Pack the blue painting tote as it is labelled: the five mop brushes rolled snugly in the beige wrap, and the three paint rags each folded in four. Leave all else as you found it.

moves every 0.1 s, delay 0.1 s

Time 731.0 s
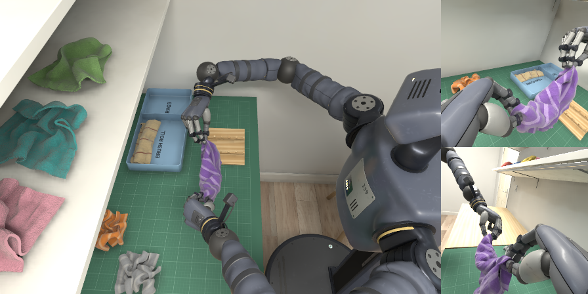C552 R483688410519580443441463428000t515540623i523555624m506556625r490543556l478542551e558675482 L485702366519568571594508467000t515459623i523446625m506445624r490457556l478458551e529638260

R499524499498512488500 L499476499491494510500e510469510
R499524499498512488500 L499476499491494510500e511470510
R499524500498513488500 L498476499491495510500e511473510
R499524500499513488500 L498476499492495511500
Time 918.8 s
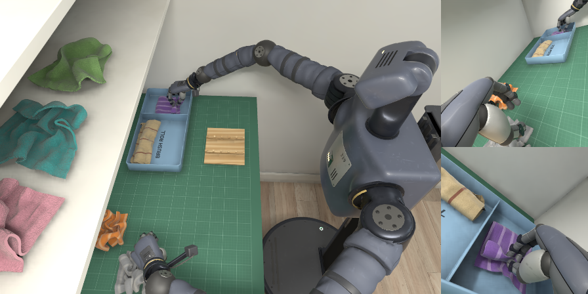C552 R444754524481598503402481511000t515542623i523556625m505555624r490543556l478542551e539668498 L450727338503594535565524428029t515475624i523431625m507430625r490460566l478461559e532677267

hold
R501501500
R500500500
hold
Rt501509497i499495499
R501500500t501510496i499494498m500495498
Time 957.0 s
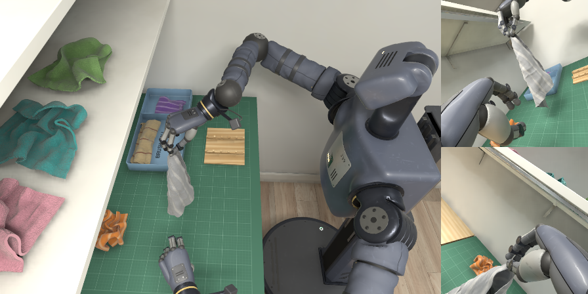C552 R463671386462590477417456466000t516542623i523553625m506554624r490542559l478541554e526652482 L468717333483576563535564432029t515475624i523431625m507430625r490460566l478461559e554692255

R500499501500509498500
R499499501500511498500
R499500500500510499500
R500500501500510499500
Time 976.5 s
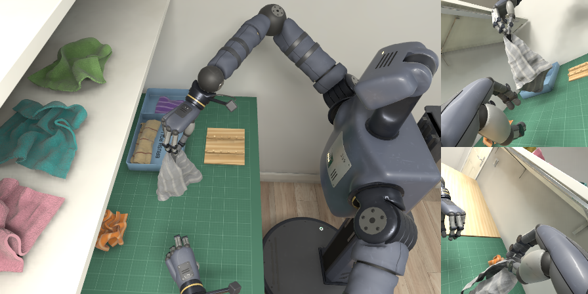C552 R465674390477594475436466431000t516542622i523556625m506556624r490543556l478542551e537628484 L471724336483576563535564432029t515475624i523431625m507430625r490460566l478461559e555695256

hold
hold
hold
hold
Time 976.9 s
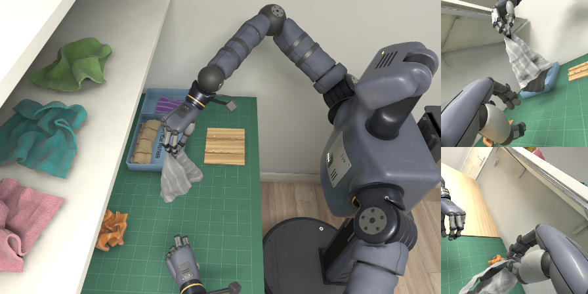C552 R465674390477594475436466431000t516542622i523556625m506556624r490543556l478542551e537628484 L471724336483576563535564432029t515475624i523431625m507430625r490460566l478461559e555695256

hold
hold
R500499500
hold
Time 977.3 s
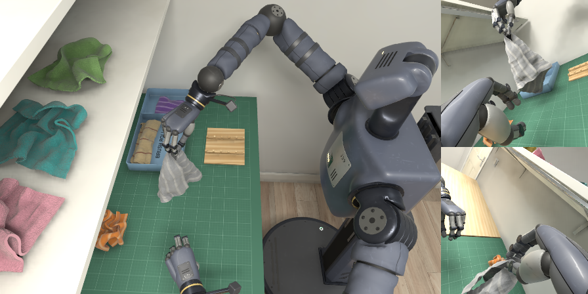C552 R465674390477594475436466431000t516542622i523556625m506556624r490543556l478542551e537628484 L471724336483576563535564432029t515475624i523431625m507430625r490460566l478461559e555695256

hold
hold
hold
hold
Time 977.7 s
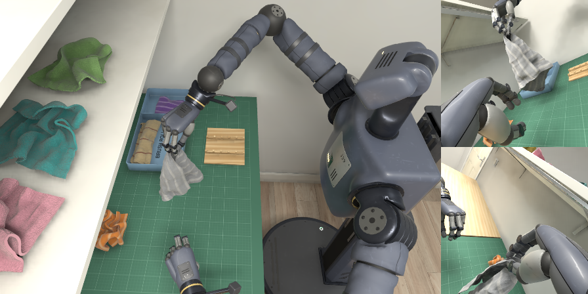C552 R465674390477594475436466431000t516542622i523556625m506556624r490543556l478542551e537628484 L471724336483576563535564432029t515475624i523431625m507430625r490460566l478461559e555695256

hold
hold
hold
hold
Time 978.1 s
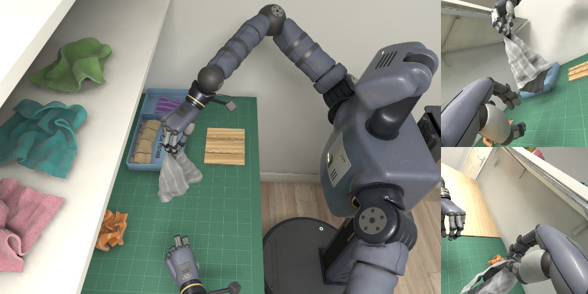C552 R465674390477594475436466431000t516542622i523556625m506556624r490543556l478542551e537628484 L471724336483576563535564432029t515475624i523431625m507430625r490460566l478461559e555695256

hold
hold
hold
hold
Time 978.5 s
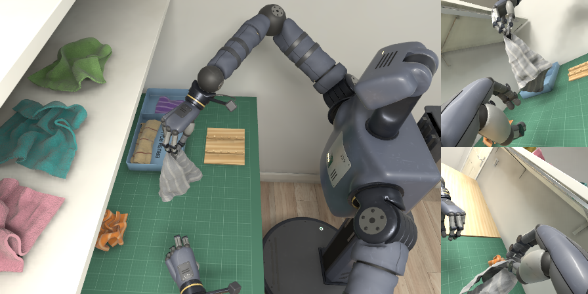C552 R465674390477594475436466431000t516542622i523556625m506556624r490543556l478542551e537628484 L471724336483576563535564432029t515475624i523431625m507430625r490460566l478461559e555695256

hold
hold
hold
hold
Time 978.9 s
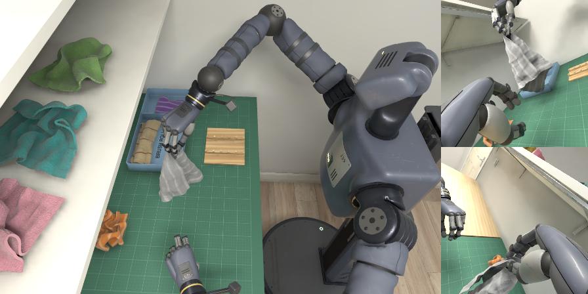C552 R465674390477594475436466431000t516542622i523556625m506556624r490543556l478542551e537628484 L471724336483576563535564432029t515475624i523431625m507430625r490460566l478461559e555695256

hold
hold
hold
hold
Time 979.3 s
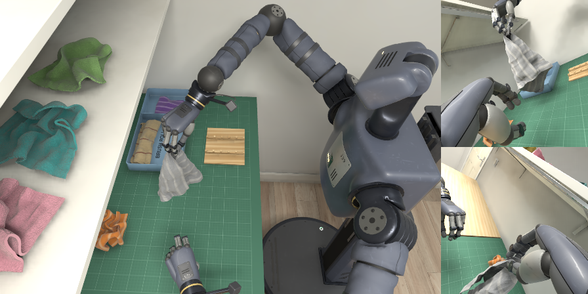C552 R465674390477594475436466431000t516542622i523556625m506556624r490543556l478542551e537628484 L471724336483576563535564432029t515475624i523431625m507430625r490460566l478461559e555695256

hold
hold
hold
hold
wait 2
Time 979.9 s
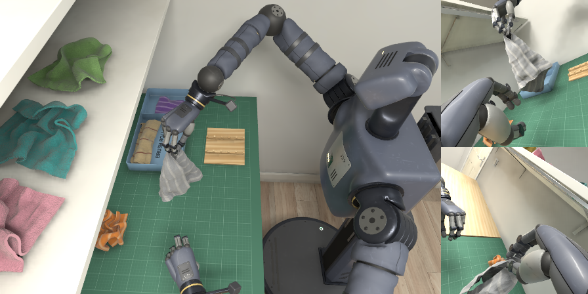C552 R465674390477594475436466431000t516542622i523556625m506556624r490543556l478542551e537628484 L471724336483576563535564432029t515475624i523431625m507430625r490460566l478461559e555695256

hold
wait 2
R500500501500504501500 L500498504500495495500
R500500501500508501500 L500497509499490489500m500501500
R501499501500509500500 L500496510499489487500
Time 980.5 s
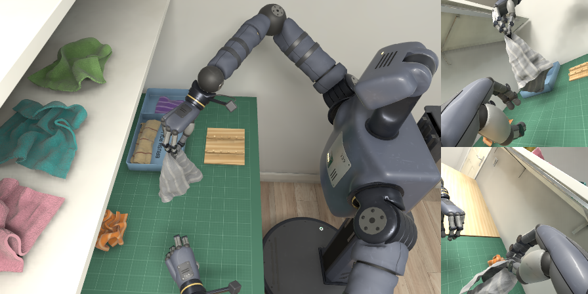C552 R464674390476594475435466432000t516542622i523556625m506556624r490543556l478542551e537627483 L470724337484576562539563433029t515475624i523431625m507430625r490460566l478461559e555694255

R501499501500510500500 L500496509499488487500
R500500502500510500500 L500497509499488487500
R499500502500509500500 L500496510499488488500
R499500502500509500500t501507498 L500496510499488488500
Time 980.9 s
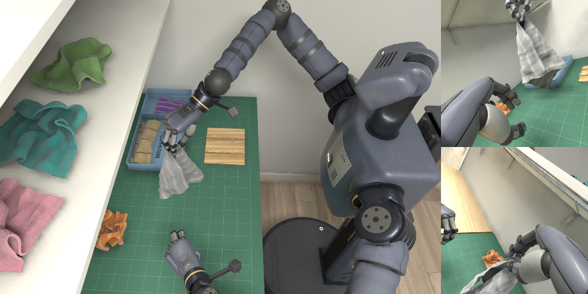C552 R465674391473594479426466442000t516542622i523556625m506556624r490543556l478542551e539621480 L471723341489580559562552441029t515475624i523431625m507431625r490460566l478461559e554687254

R500500501500510500500 L500496509499488487500
R500500501500510500500 L500497509499488487500i500501500
R500500501500509500500 L500496509499488487500
R500500501500509500500i499495498 L500496510499488487500
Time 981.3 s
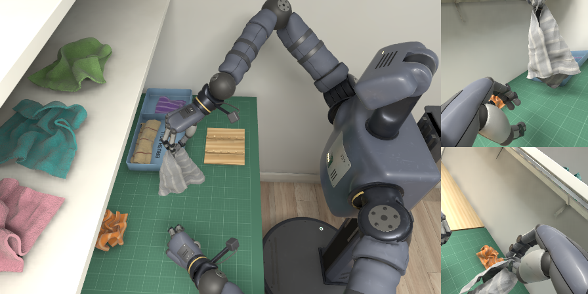C552 R464674391470594483418466454000t516543623i523556625m506556624r490543556l478542551e539620479 L471722345494583555579538453029t515475624i523431625m507431625r490460566l478461559e550677253

R500500501500510500500e499494492 L500497510499488487500
R500500501500510500500 L499498509499488486500t501496499i500502499m500502499r500500499l501500500
R500500501501509500500 L499497509500488487500t500500501i501500500m499500500r499500500l501500501e489496507
R500499501501509500500 L498496509502488489500r499500500e491499506
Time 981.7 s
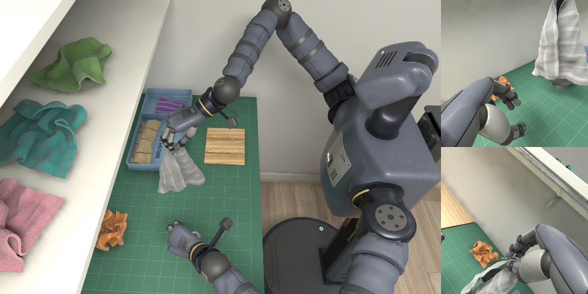C552 R464674392468594487412466466000t516543623i523556625m506556624r490543556l478542551e538618476 L471720349501584554592520467028t515475624i523432625m507432625r490460566l478461559e545671255

R500499502500510500500 L499497511504488492500t500502501i500498501m500499501r500500501e493503505
R500500502500510500500 L500498512507488496500t501500500i499500500e497510503
R499500501500509500500 L500497513511487499500t500499500m500501500r501500500e500515502
R500500501500509500500 L500498514512487500500i500501500m500501500
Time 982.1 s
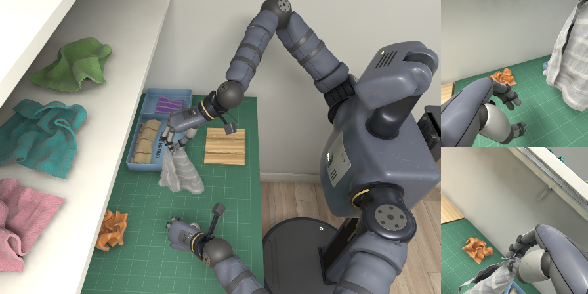C552 R464674393467594492408466479000t516543623i523556625m506556624r490543556l478542551e538616472 L470719354500581559598510485028t515475625i524431626m506431626r490460567l479461560e542672257

R500500501500510500500 L499498514512488500500
R499500502500510500500 L499498515513488500500
R499500502500510500500 L499498515513487500500i500501500
R500500502500510500500 L499498515513487501500
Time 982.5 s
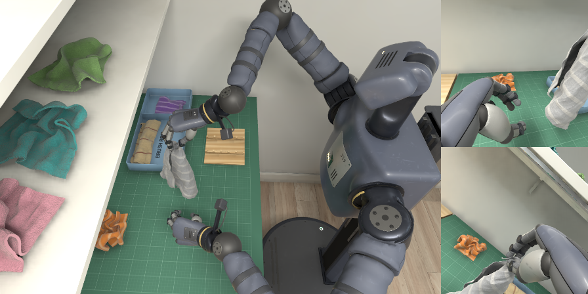C552 R463674394466594497406466492000t515543623i523556625m506556624r490543556l478542551e537614468 L470718361489569571599511505027t515474625i524432626m506432626r491460567l479461560e542681259

R500500501501509500500 L499498514512487501500t500499500m500501500
R499500501501509500500 L500498515512488500500
R499499501500510500500e499494486 L499498515512488500500i500501500
R499499502500510500500 L499498515513487501500
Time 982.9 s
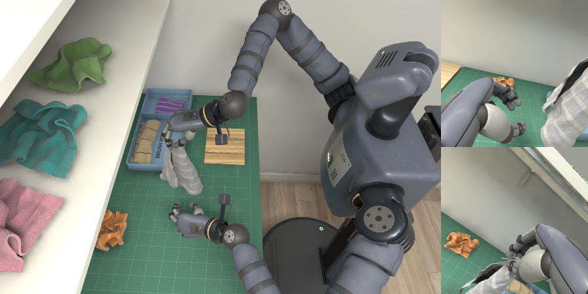C552 R463674395466594502406466505000t515543623i523556625m506556624r490543556l478542551e535613463 L469716367474555579596509526025t515473625i524433625m506433626r491460567l479461560e542694264

R500500502500510500500 L500498516513487501500e498530521
R500500501500509500500 L500499516512488501500e497528523
R499500501500509500500 L499499515511489500500e498526523
L499499509507493500500e499517516
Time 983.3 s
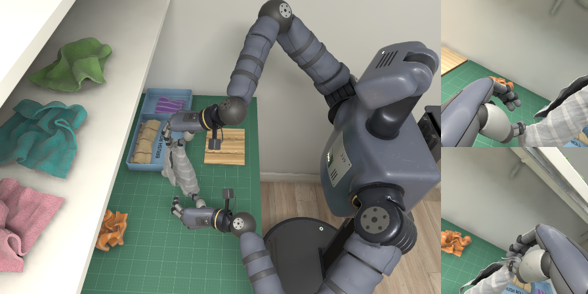C552 R463674395467594507408466519000t515543623i523556625m506556624r490543556l478542551e535611457 L468715374458539582590503544025t515473625i524434625m506433625r491460567l479461560e541707273

Le500506506
hold
L501500500500500500500
hold
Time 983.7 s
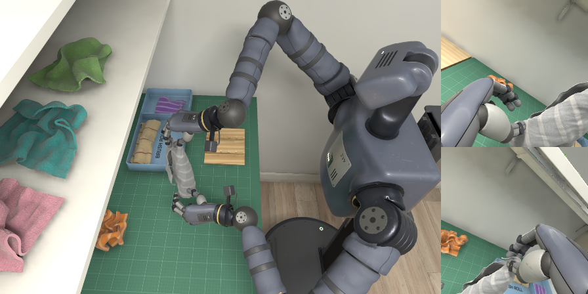C552 R463674396467594509409466524000t515543623i523556625m506556624r490543556l478542551e534611455 L468714376453534581587500550025t515473625i524434625m506433625r491460567l479461560e541711277

hold
hold
hold
hold
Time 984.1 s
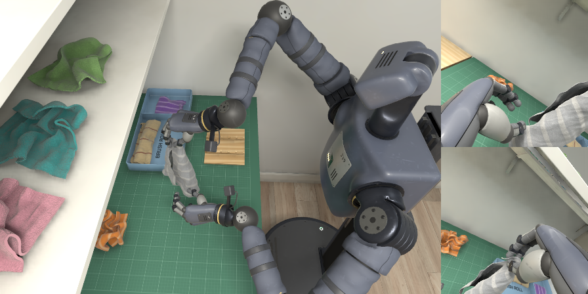C552 R463674396467594509409466523000t515543623i523556625m506556624r490543556l478542551e534611455 L468714376453534581587500550025t515473625i524434625m506433625r491460567l479461560e541711277

hold
hold
hold
hold
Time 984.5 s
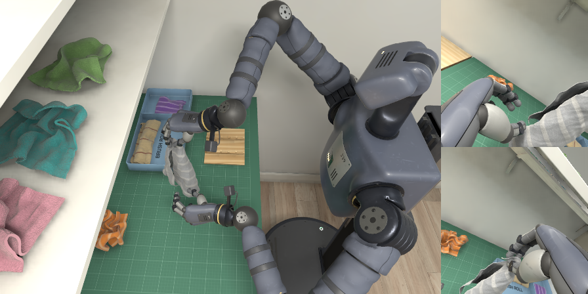C552 R463674396467594509409466523000t515543623i523556625m506556624r490543556l478542551e534611455 L468714376453534581587500550025t515473625i524434625m506433625r491460567l479461560e541711277

hold
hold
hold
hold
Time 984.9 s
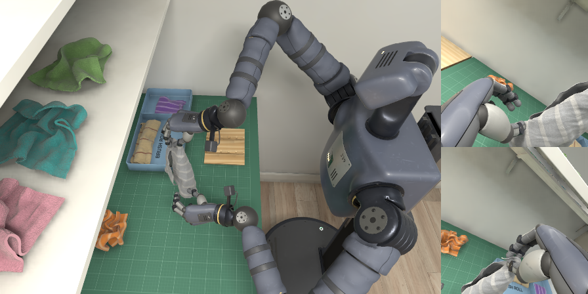C552 R463674396467594509409466523000t515543623i523556625m506556624r490543556l478542551e534611455 L468714376453534581587500550025t515473625i524434625m506433625r491460567l479461560e541711277

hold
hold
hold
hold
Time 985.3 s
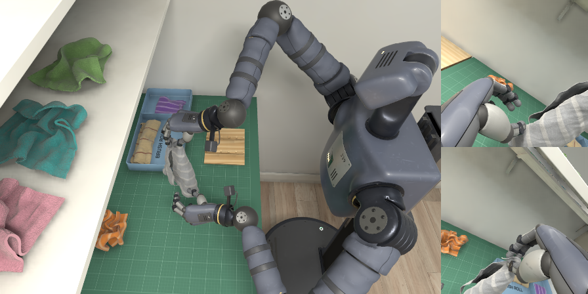C552 R463674396467594509409466523000t515543623i523556625m506556624r490543556l478542551e534611455 L468714376453534581587500550025t515473625i524434625m506433625r491460567l479461560e541711277

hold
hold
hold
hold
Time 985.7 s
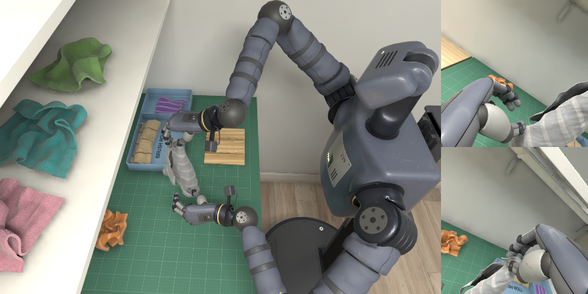C552 R463674396467594509409466523000t515543623i523556625m506556624r490543556l478542551e534611455 L468714376453534581587500550025t515473625i524434625m506433625r491460567l479461560e541711277

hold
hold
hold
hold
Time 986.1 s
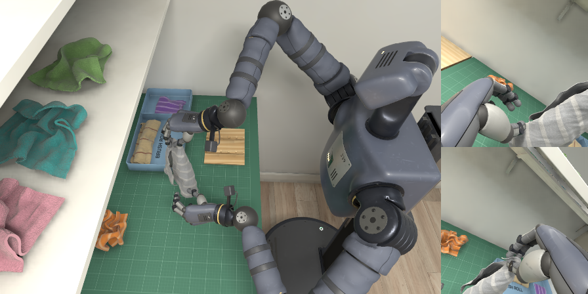C552 R463674396467594509409466523000t515543623i523556625m506556624r490543556l478542551e534611455 L468714376453534581587500550025t515473625i524434625m506433625r491460567l479461560e541711277

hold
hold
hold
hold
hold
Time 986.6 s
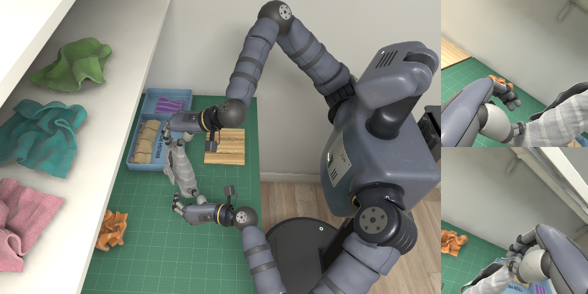C552 R463674396467594509409466523000t515543623i523556625m506556624r490543556l478542551e534611455 L468714376453534581587500550025t515473625i524434625m506433625r491460567l479461560e541711277

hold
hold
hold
R501500501500498500500 L499500499t500499500m500501500
R501500501500495500500 L498500499i500501500
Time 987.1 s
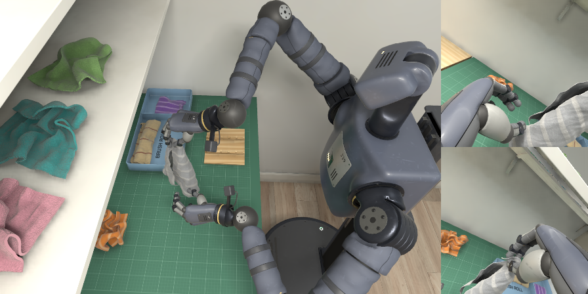C552 R463674396467594509409466523000t515543623i523556625m506556624r490543556l478542551e534611455 L468714376453534581587500550025t515473625i524434625m506433625r491460567l479461560e541711277

R500499501500493500500 L497499498
R500499500500493500500 L497499499m500501500
R500500500500493500500 L498499498
R500500500500493500500 L498500498t500499500
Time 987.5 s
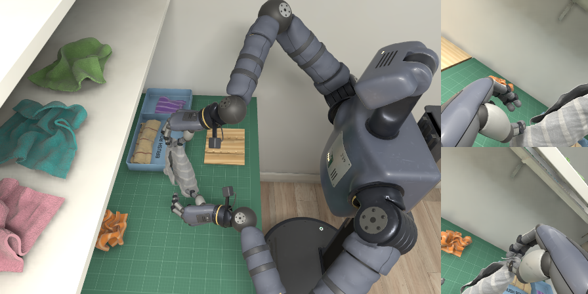C552 R463674396466594506407466515000t515543623i523556625m506556624r490543556l478542551e535612459 L467714376453534581587500550023t515472625i524435625m506434625r491460567l479461560e541711276

R500500501500493500500 L498500498
R501500501500493500500 L498500499i500501500
R501500501500493500500 L498499499
R500500501499493500500e504501509 L497499498t500499500m500501500
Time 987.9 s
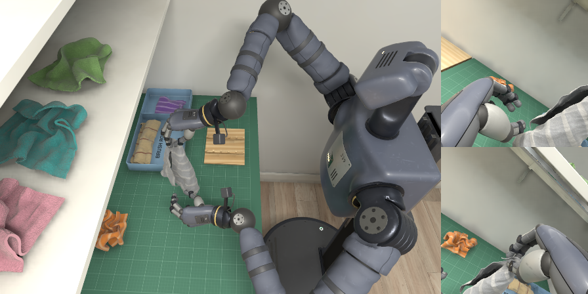C552 R463674396466594502406466505000t515543623i523556625m506556624r490543556l478542551e536613464 L466714375453534581587500550022t515472625i524435625m506435625r491460567l479461560e541710276

R500500500500493500500 L497500497
R500499500500494500500 L498500498
R500499500500496500500 L499500499
hold
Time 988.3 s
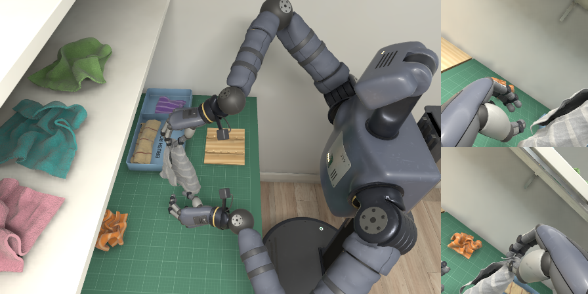C552 R463674396466594499406466496000t515543623i523556625m506556624r490543556l478542551e537614467 L465714374453534581587500550020t515471625i524436625m506436625r491460567l479461560e541710275

hold
hold
hold
hold
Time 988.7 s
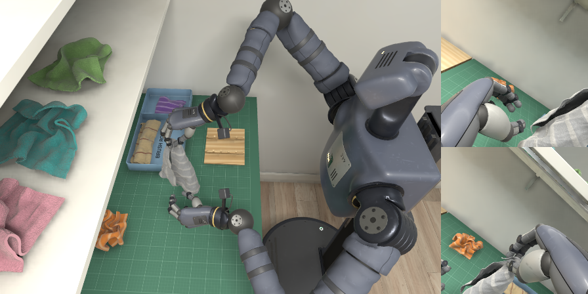C552 R463674396466594498406466495000t515543623i523556625m506556624r490543556l478542551e537614468 L464714374453534581587500550020t515471625i524436625m506436625r491460567l479461560e541710275

hold
hold
hold
hold
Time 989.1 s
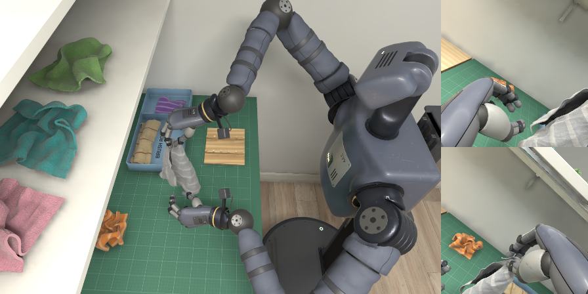C552 R463674396466594498406466495000t515543623i523556625m506556624r490543556l478542551e537614468 L464714374453534581587500550020t515471625i524436625m506436625r491460567l479461560e541710275

hold
hold
hold
hold
hold
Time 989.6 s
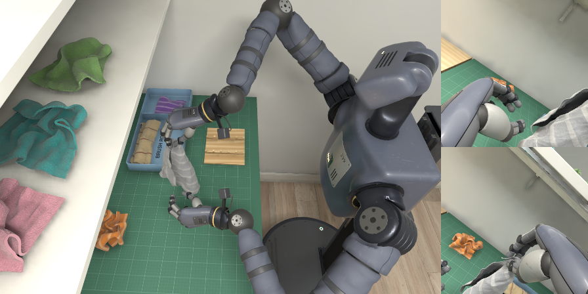C552 R463674396466594498406466495000t515543623i523556625m506556624r490543556l478542551e537614468 L464714374453534581587500550020t515471625i524436625m506436625r491460567l479461560e541710275

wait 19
L500501504
L499501508
L499502511
L499502511e494502509
L499502510
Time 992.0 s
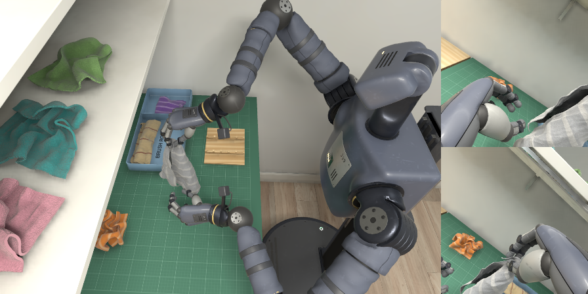C552 R463674396466594498406466495000t515543623i523556625m506556624r490543556l478542551e537614468 L464715377453534581587500550020t515471625i524436625m506436625r491460567l479461560e540711278

L499502509
L499503509
L498502509
L497502507
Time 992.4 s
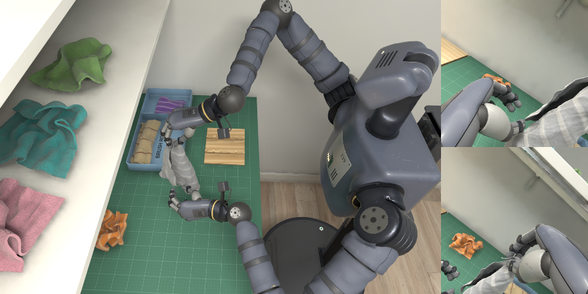C552 R463674396466594498406466495000t515543623i523556625m506556624r490543556l478542551e537614468 L464716381453534581587500550020t515471625i524436625m506436625r491460567l479461560e538713282

L496502506
L496502505
L496502505
L496501505
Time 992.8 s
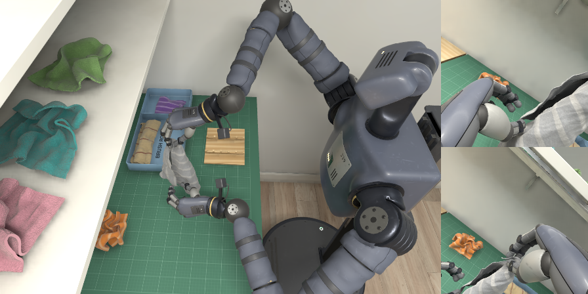C552 R463674396466594498406466495000t515543623i523556625m506556624r490543556l478542551e537614468 L462717384453534581587500550020t515471625i524436625m506436625r491460567l479461560e537714285

L496501505
L495501504
L495501503
L495500504
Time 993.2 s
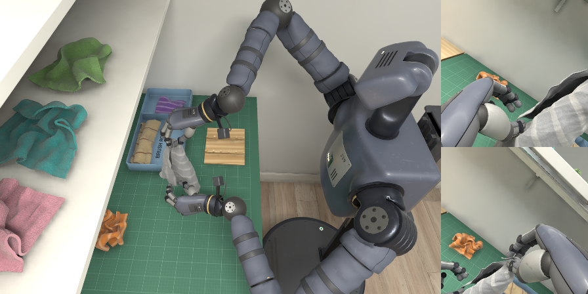C552 R463674396466594498406466495000t515543623i523556625m506556624r490543556l478542551e537614468 L460717386453534581587500550020t515471625i524436625m506436625r491460567l479461560e535714287

L495500504e495498504
L494500504e495497504
L495500503e496499504
L497500502e498500503
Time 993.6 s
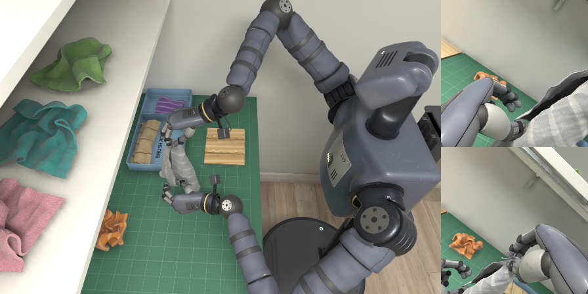C552 R463674396466594498406466495000t515543623i523556625m506556624r490543556l478542551e537614468 L458718388453534581587500550020t515471625i524436625m506436625r491460567l479461560e534714289

Le499500501
hold
R501500500
L500500500
hold
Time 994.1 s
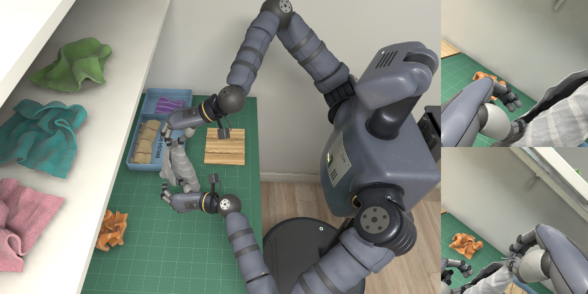C552 R463674396466594498406466495000t515543623i523556625m506556624r490543556l478542551e537614468 L457718388453534581587500550020t515471625i524436625m506436625r491460567l479461560e533714289

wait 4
Lt500497500i500501500m500501500
L501500501t500493498i500503499m500503499r500500498l500500499
Lt500498500i500501500m500501500r499500500
L501501501t500495498i500503499m500503499r500500499
L501501501t499499500i500502500m500503500r500500501
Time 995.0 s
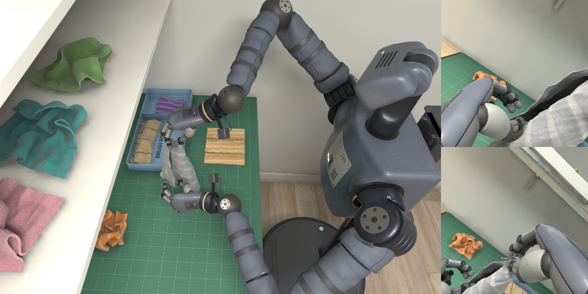C552 R463674396466594498406466495000t515543623i523556625m506556624r490543556l478542551e537614468 L457718388453534581587500550014t515467624i524437625m506437625r490460566l479461559e533714290

Lt500497500i500504500m500504500l500500501
L501500501m500504501
L501500501t500498501i500503501m500504501
L501500501t500497500i500504500m500505500
